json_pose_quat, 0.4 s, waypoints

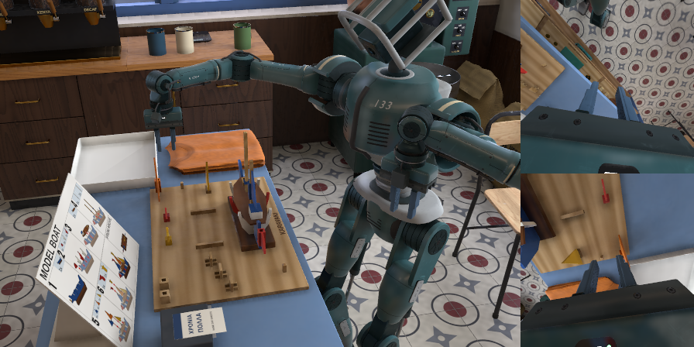R 531 -436 1069, 1 2 -100, 93 -36 0, 32. L 270 299 1154, -1 0 -100, -26 96 0, 32. Base. Camera 1048 955 1809, -45 -74 -50, -85 53 -1
{"right": {"position": [0.531, -0.436, 1.069], "rotation": [0.004, -0.824, -0.567, -0.007], "gripper": 0.032}, "left": {"position": [0.270, 0.299, 1.154], "rotation": [0.004, 0.134, -0.991, -0.001], "gripper": 0.032}, "base": [0.000, 0.000, 0.000]}

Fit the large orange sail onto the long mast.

{"right": {"position": [0.555, -0.492, 1.032], "rotation": [-0.001, -0.826, -0.563, -0.005]}, "left": {"position": [0.270, 0.299, 1.153]}}
